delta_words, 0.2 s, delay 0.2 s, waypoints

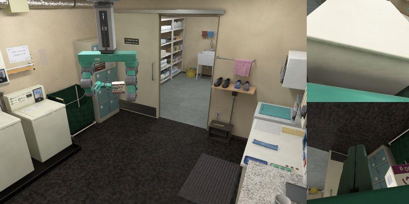R -274 1026 2553, -13 93 35, -94 0 -34, 0. L -479 966 2683, 97 18 18, 18 0 -98, 92. Base. Camera 1359, 0 40 91, 100 0 0

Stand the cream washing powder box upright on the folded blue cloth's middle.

R left 1 down 1 away 1 L left 1 up 1 away 1 tipaway 0 close 4 B497496499
